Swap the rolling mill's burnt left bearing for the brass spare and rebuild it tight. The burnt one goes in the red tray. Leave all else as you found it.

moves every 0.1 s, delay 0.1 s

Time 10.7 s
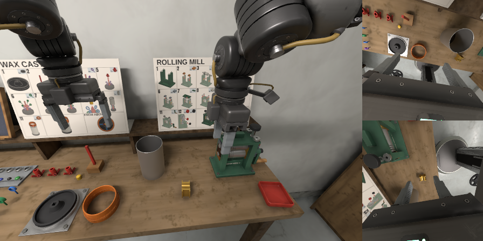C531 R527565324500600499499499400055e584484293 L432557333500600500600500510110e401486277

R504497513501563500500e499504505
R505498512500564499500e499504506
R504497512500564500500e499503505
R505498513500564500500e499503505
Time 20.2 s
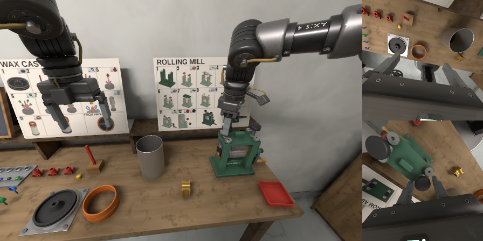C531 R542576356500600500442500418048e585498310 L432557333500600500600500510110e401486277

R500500500501567500500e499499500
R500499500500568500500e500500500
R500499500500567500500e499500500
R500500500500567500500e499500501
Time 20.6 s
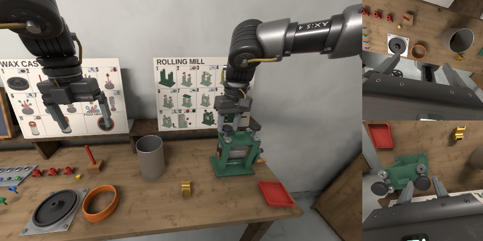C531 R542576356500600500400500494048e585498309 L432557333500600500600500510110e401486277

R500500500500567500500e499500500
R500500500500567500500e500500501
R500500500500567500500e500500500
R500500500500567500500e500500500
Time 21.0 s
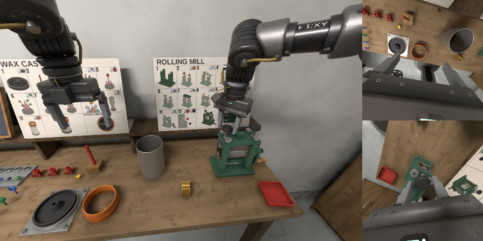C531 R542576356500600500433500574048e585498309 L432557333500600500600500510110e401486277

R500500499500567500500e500500500
R500500499500566500500e500500500
R500500500500567500500e499500500
R500500500500567500500e499500500
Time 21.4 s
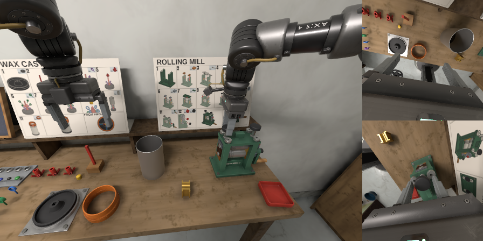C531 R542576356500600500517500599048e585498309 L432557333500600500600500510110e401486277

R500499500500553500478
R500499500500530500500
R500500500
hold
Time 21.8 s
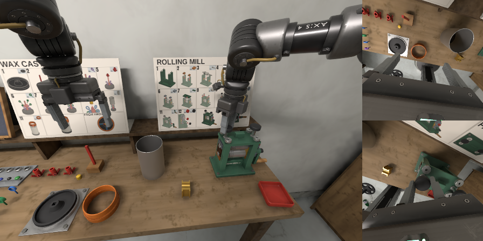C531 R542576356500600500577500564036e585499310 L432557333500600500600500510110e401486277

R500500500500486500500
R500500500500462500500
R500500500500442500500e495490493
R500500500500435500500
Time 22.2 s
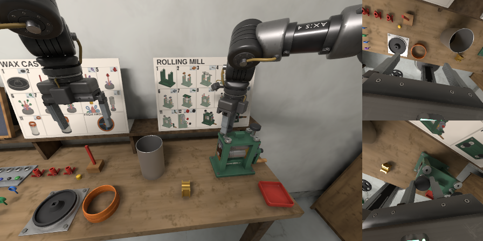C531 R542576356500600500563500578036e584498310 L432557333500600500600500510110e401486277

R500500500500433500500e496493495
R500500500500433500500
R500500500500433500500e500501500
R500500500500433500500
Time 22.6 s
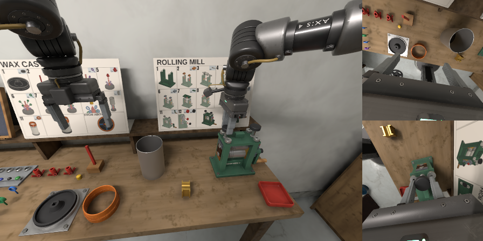C531 R542576356500600500479500598036e583495307 L432557333500600500600500510110e401486277

R500500500500433500500e500502501
R500500500500433500500e500500501
R500500500500433500500e501501502
R500500500500433500500
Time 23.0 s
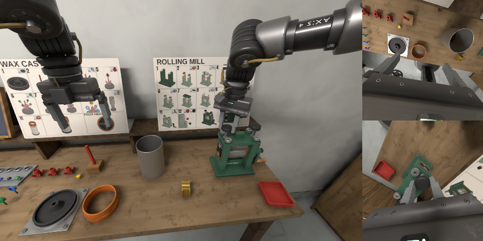C531 R542576356500600500406500535036e583495307 L432557333500600500600500510110e401486277

R500500500500434500500e499500500
R500500500500433500500e500502501
R500500500500433500500
R500500500500433500500e499500501
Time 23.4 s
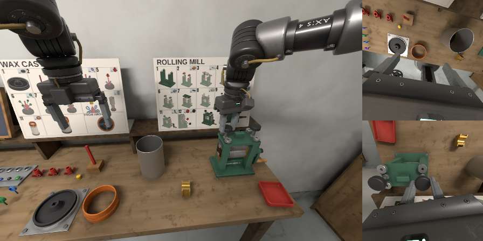C531 R542575356500600500409500458036e583495307 L432557333500600500600500510110e401486277

R500500500500433500500
R500500500500433500500e501502502
R500500500500433500500
R500500500500433500500e501502502
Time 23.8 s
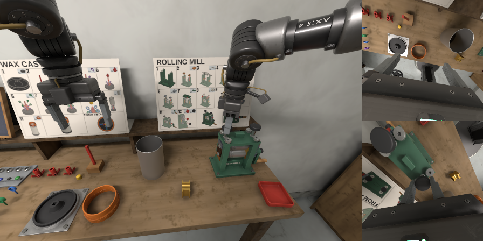C531 R542576356500600500476500403036e583495307 L432557333500600500600500510110e401486277

R500500500500433500500
R500500500500433500500
R500500500500446500500
R500500500500470500500
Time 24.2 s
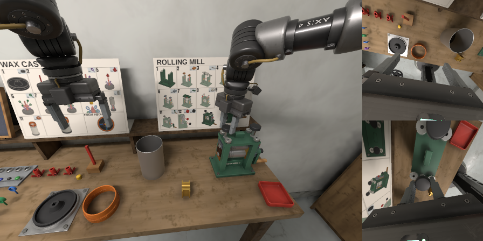C531 R542576356500600500561500421036e582494306 L432557333500600500600500510110e401486277

hold
hold
hold
R500500500500500500512
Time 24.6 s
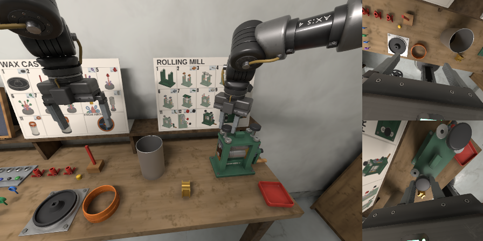C531 R542575356500600500580500440036e581493305 L432557333500600500600500510110e401486277

hold
hold
hold
R500500500500514500500
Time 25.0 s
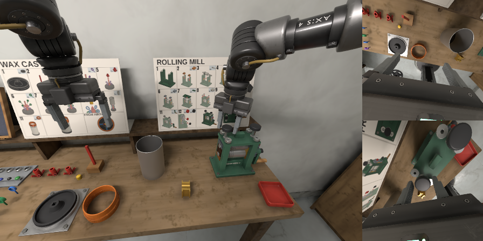C531 R542576356500600500580500440048e581493305 L432557333500600500600500510110e401486277

R500500500500538500500
R500500500500557500500
R500500500500565500500
R500500500500567500500
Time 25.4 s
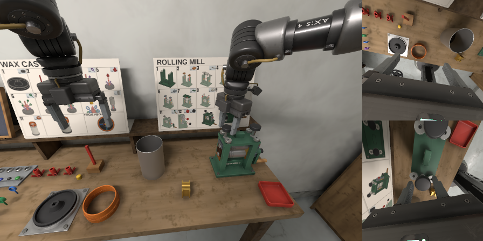C531 R542576356500600500539500408048e583495307 L432557333500600500600500510110e401486277

R500500499500567500500
R500500499500567500500e502503502
R500500500500567500500
R500500500500567500500e498497498
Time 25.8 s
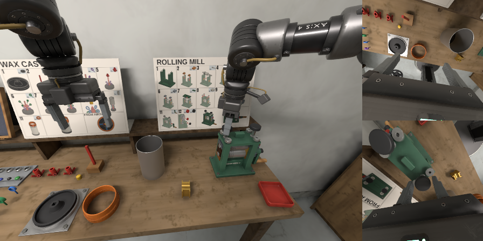C531 R542576356500600500442500418048e585499310 L432557333500600500600500510110e401486277

R500500500500567500500
R500499500500567499500e498497498
R500500500500567500500e500500500
R500500500501567500500e499497498
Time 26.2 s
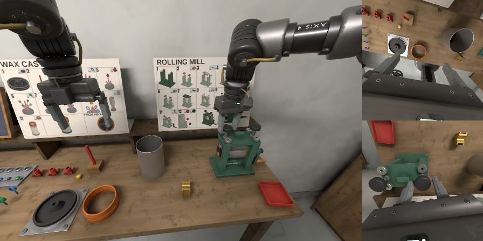C531 R542576356500600500401500483048e585499310 L432557333500600500600500510110e401486277

R500500499501567500500
R500499499500566500500e499499499
R500500500499566500500
R500500500500566500500e497497498
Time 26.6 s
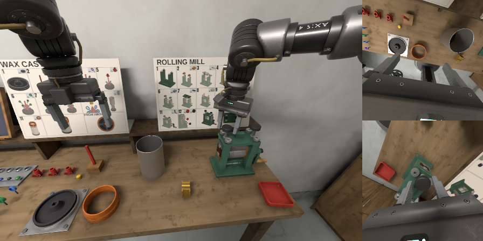C531 R542575356500600500425500567048e585499310 L432557333500600500600500510110e401486277

R500500500500567500500
R500499500500567500500e499497498
R500500500500568500500e500501501
R500500500500567500500e498497498
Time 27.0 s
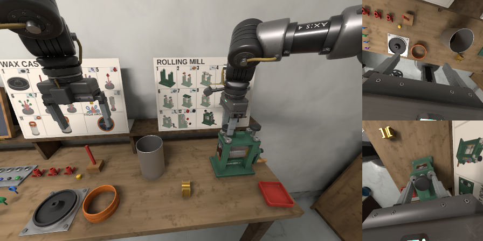C531 R542575356500600500506500600048e585499310 L432557333500600500600500510110e401486277

R500500499500567500500
R500500499500553500478e500500500
R500500500500529500500
R500500500500510500500
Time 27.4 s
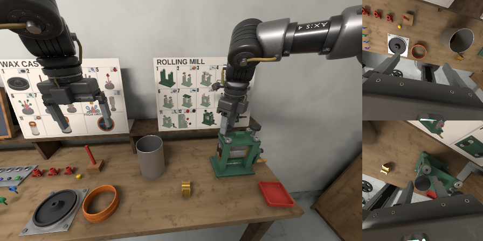C531 R542576356500600500576500565047e584498310 L432557333500600500600500510110e401486277

hold
hold
hold
R500500500500486500500
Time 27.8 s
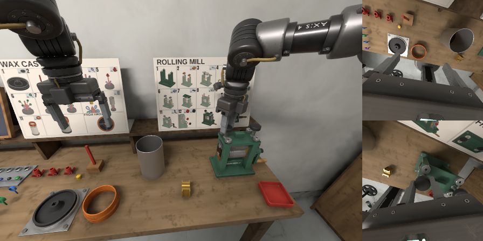C531 R542575356500600500577500563036e585498310 L432557333500600500600500510110e401486277

R500500500500462500500
R500500500500442500500e495490492
R500500500500435500500
R500500500500433500500e497494495
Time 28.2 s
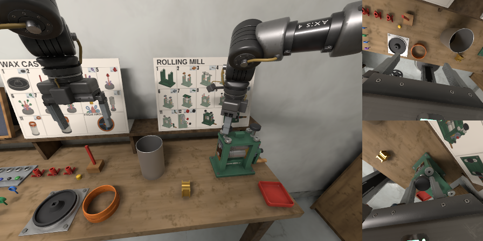C531 R542576356500600500535500594036e584497309 L432557333500600500600500510110e401486277

R500500500500433500500e499499499
R500500500500433500500e500501501
R500500500500434500500
R500500500500433500500e499500500
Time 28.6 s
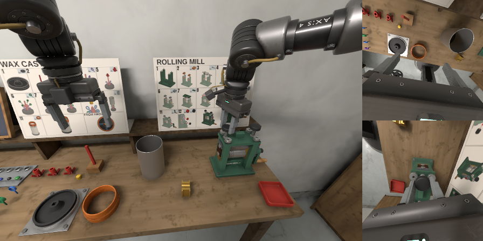C531 R542575356500600500448500586036e583495307 L432557333500600500600500510110e401486277

R500500500500433500500e500501502
R500500500500433500500
R500500500500433500500e499500501
R500500500500432499500
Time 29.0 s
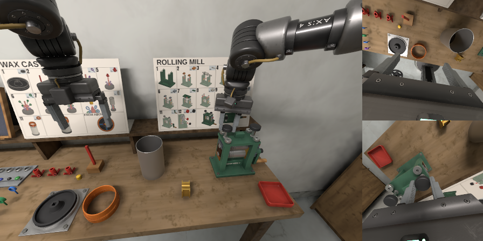C531 R542576356500600500401500513036e583495307 L432557333500600500600500510110e401486277

R500500500500433500500e500503502
R500500500500433500500
R500500500500433500500e500502502
R500500500500433500500
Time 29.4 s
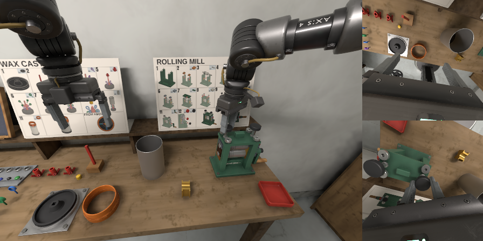C531 R542575356500600500428500430036e583495307 L432556333500600500600500510110e401486277

R500500500500433500500e501501502
R500500500500433500500
R500500500500433500500e501501501
R500500500500433500500
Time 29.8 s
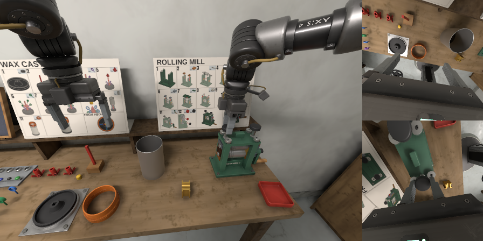C531 R542575356500600500510500400036e582495307 L432557333500600500600500510110e401486277

R500500500500433500500
R500500500500447500500
R500500500500471500500
R500500500500490500500
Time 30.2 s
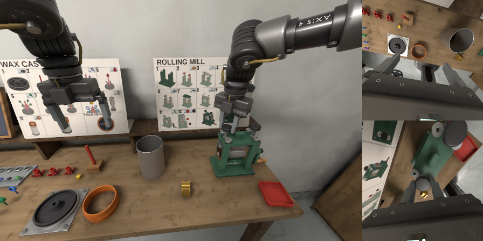C531 R542575356500600500577500437036e581493305 L432557333500600500600500510110e401486277

hold
hold
R500500500500500500512
hold
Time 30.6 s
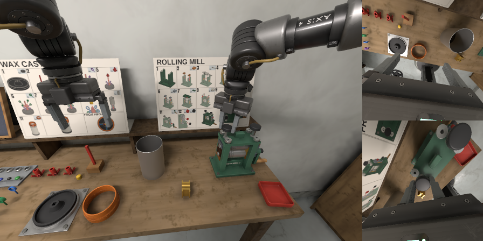C531 R542575356500600500580500440036e581493305 L432557333500600500600500510110e401486277

hold
hold
R500500500500505500500
R500500500500525500500
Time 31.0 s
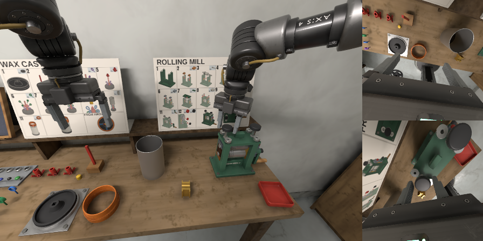C531 R542575356500600500580500440048e581493305 L432557333500600500600500510110e401486277

R500500500500548500500
R500500500500563500500
R500500499500567500500
R500500499500568500500
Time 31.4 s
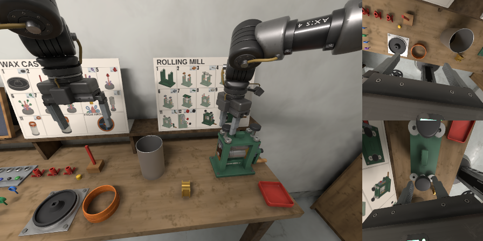C531 R542575356500600500517500401048e583496308 L432557333500600500600500510110e401486277

R500500500500567500500e504507505
R500500500500566500500e500502501
R500500500500566500500e500500500
R500499499500567500500e500499500
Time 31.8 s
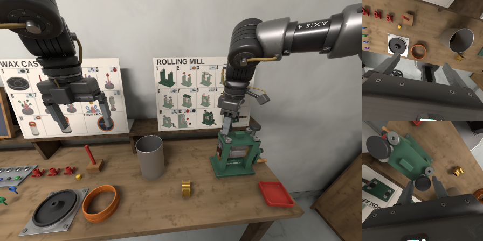C531 R542575356500600500442500418048e584498309 L432556333500600500600500510110e401486277

R500499500500567500500e500500501
R500500500500567499500e499500500
R500500500500566499500e500501501
R500500500500567500500e500499499
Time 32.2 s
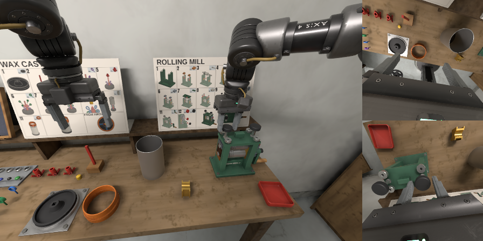C531 R542575356500600500400500505048e584498310 L432557333500600500600500510110e401486277

R500500500501567500500
R500500500500567500500e500499499
R500500500500566500500e499499500
R500499500500567500500e498498498
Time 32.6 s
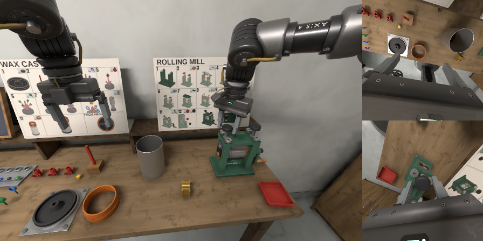C531 R542575356500600500433500575048e585499310 L432557333500600500600500510110e401486277

R500500499500567500500e500501500
R500500499500567500500e500500500
R500500500500567500500e499498499
R500500500500567500500e499499500
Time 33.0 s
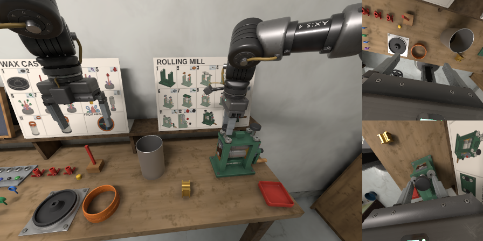C531 R542575356500600500517500599048e585498309 L432557333500600500600500510110e401486277

R500500500500563500478e500500500
R500500500500543500500
hold
hold
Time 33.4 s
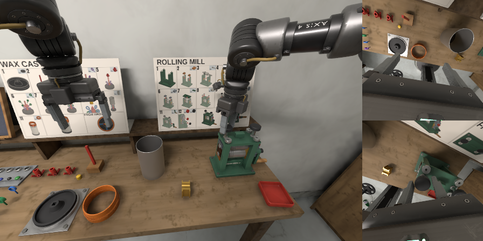C531 R542575356500600500577500564038e584498309 L432557333500600500600500510110e401486277

hold
hold
R500500500500496500500
R500500500500475500500
R500500500500452500500e495491493
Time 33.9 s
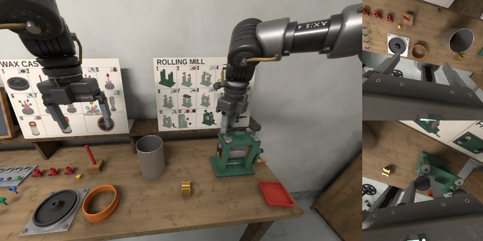C531 R542575356500600500574500567035e584498310 L432557333500600500600500510110e401486277

R500500500500437500500
R500500500500433500500e496494495
R500500500500433500500
R500500500500433500500e500500500
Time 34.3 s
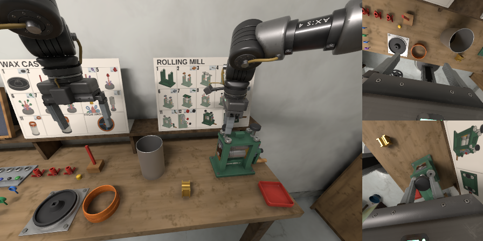C531 R542575356500600500502500600035e583495307 L432557333500600500600500510110e401486277

R500500500500433500500
R500500500500434500500e500501501
R500500500500433500500e500501501
R500500500500433500500e500502502
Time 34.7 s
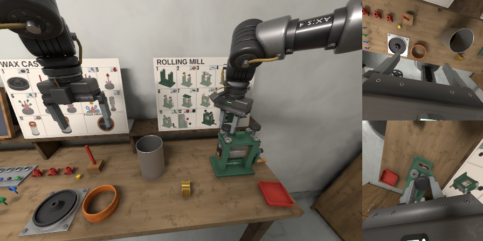C531 R542575356500600500423500564035e583495307 L432557333500600500600500510110e401486277

R500500500500433500500e499500500
R500500500500433500500e499499500
R500500500500433500500e500501501
R500500500500433500500
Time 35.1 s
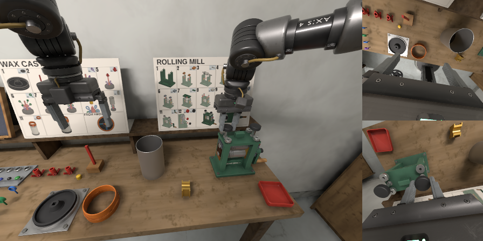C531 R542575356500600500402500480035e583495307 L432556333500600500600500510110e401486277

R500500500500433500500e499500500
R500500500500433500500e499499500
R500500500500432500500e501502502
R500500500500432500500e500501501
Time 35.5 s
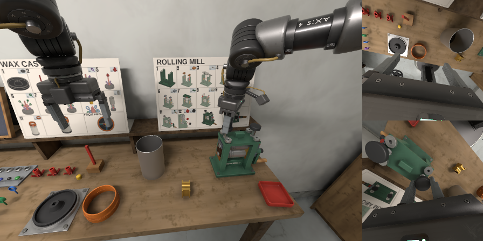C531 R542575356500600500455500411035e582495307 L432557333500600500600500510110e401486277

R500500500500434500500e501501501
R500500500500433500500
R500500500500433500500e500500500
R500500500500437500500
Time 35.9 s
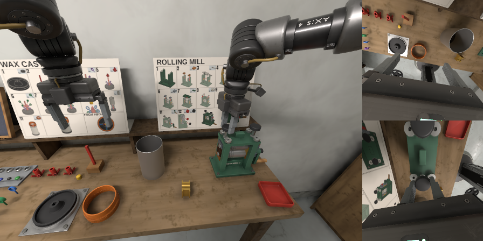C531 R542575356500600500542500409035e582495307 L432557333500600500600500510110e401486277

R500500500500458500500
R500500500500481500500
hold
hold
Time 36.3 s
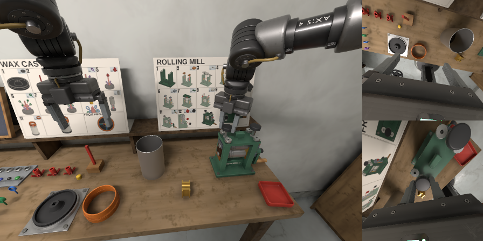C531 R542575356500600500580500440035e582494306 L432557333500600500600500510110e401486277

R500500500500500500513
hold
hold
hold
hold
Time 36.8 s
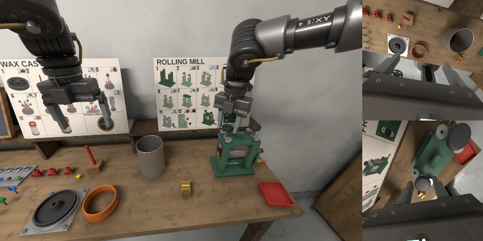C531 R542575356500600500580500440048e582494306 L432557333500600500600500510110e401486277

hold
R500500499500504500500
R500500499500525500500
R500500500500548500500
R500499501500563500500
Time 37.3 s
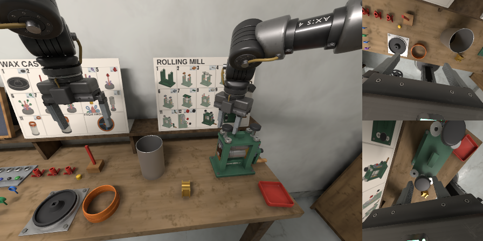C531 R542575356500600500566500425048e582495307 L432557333500600500600500510110e401486277

R500500500500566500500
R500500499500566500500e503503503
R500500499500566500500
R500499500501567500500e499498498
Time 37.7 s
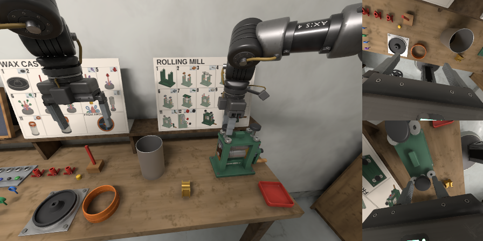C531 R542575356500600500484500401048e584498309 L432557333500600500600500510110e401486277

R500500500501567500500
R500500500500567500500e498498498
R500500500500567500500
R500500500500566500500e498497498
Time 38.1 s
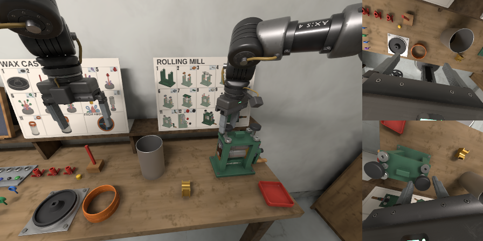C531 R542575356500600500408500461048e584498309 L432556333500600500600500510110e401486277

R500500500500567500500
R500500500500567500500e499497498
R500500500500567500500
R500499500500566500500e499497498
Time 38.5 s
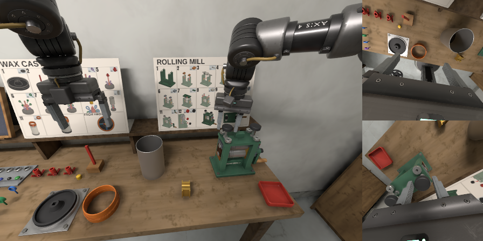C531 R542575356500600500408500539048e584498309 L432557333500600500600500510110e401486277

R500500500500566500500
R500500500500567500500e499498498
R500500499500567500500
R500499499500567500500e499497498
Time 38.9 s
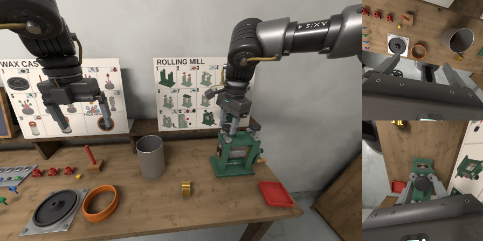C531 R542575356500600500472500596048e585498310 L432557333500600500600500510110e401486277

R500500500500568500500
R500500500500567500500e498497498
R500501500500563500478
R500499500500541500500
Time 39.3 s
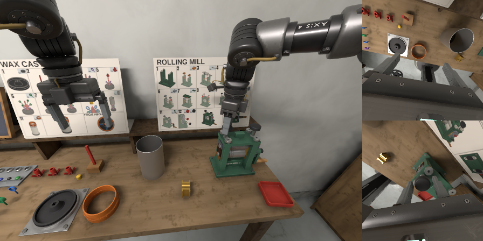C531 R542575356500600500558500581048e585498310 L432557333500600500600500510110e401486277

R500500500500519500500
hold
R500500500500496500500
R500500500500475500500e497494495
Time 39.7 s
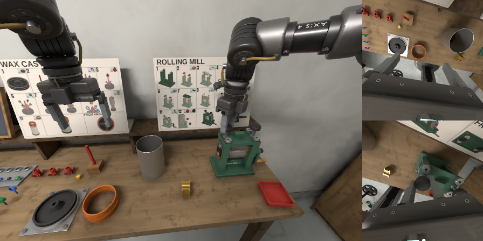C531 R542575356500600500576500564036e585499310 L432557333500600500600500510110e401486277

R500500500500451500500
R500500500500436500500
R500500500500433500500
R500500500500434500500
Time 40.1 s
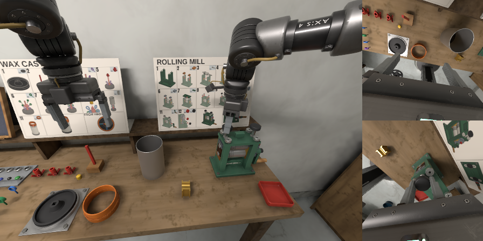C531 R542575356500600500524500597036e584496308 L432556333500600500600500510110e401486277

R500500500500434500500e497496497
R501500500500433500500e499499500
R501500500500432500500e501502502
R500500500500433500500
